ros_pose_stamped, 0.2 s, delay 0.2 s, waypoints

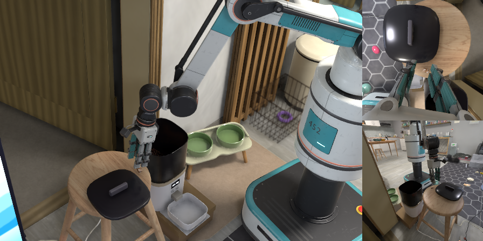R 632 -328 539, 18 0 -98, -13 -99 -2, 40. Camera 1275 722 1851, -45 -58 -68, -82 57 6
pose: {position: {x: 0.6320, y: -0.3284, z: 0.5391}, orientation: {x: -0.994, y: 0.066, z: -0.092, w: 0.005}}
gripper: {position: 0.0399}

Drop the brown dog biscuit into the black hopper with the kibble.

pose: {position: {x: 0.6054, y: -0.3425, z: 0.5169}, orientation: {x: -0.995, y: 0.102, z: -0.002, w: 0.001}}
